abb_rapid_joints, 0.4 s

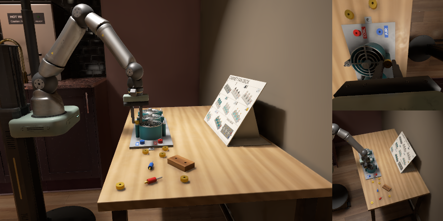R joints 5 31 -18 111 15 40 56, 494 -156 93, 0 1 -100, -100 -4 0, 23. Torso joints 532. Camera 559 -1179 374, 7 97 -23, 100 -7 -2
MoveAbsJ [5.1,31.4,-17.5,110.6,14.6,40.1,56.2], vmax, fine, tool0;
g_MoveTo 23.5;
Set_torso [532.4];

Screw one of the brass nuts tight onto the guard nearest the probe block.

MoveAbsJ [-0.4,32.5,-24.4,110.7,20.2,40.9,79.0], vmax, fine, tool0;
g_MoveTo 0.4;
